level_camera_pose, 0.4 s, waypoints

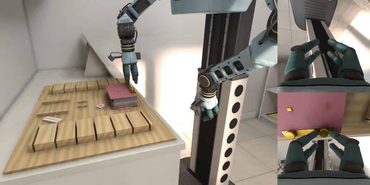R -40 255 867, 6 100 1, -21 1 98, 31, tips 19 -23 131, 19 24 131, -19 24 131, -19 -23 131. L 275 381 758, 11 88 45, -62 -29 72, 19, tips 19 18 131, 19 -18 131, -19 -18 131, -19 18 131. Base. Camera 1140, -1 34 94, 100 2 0
R490564467506600501479501598031t500500500i500500500m500500500r500500500 L569595440511588545438471572019t500500500i500500500m500500500r500500500 B500500500

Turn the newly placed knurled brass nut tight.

R487564470502600507404500528031 L569595440511588545438471572020r500500499
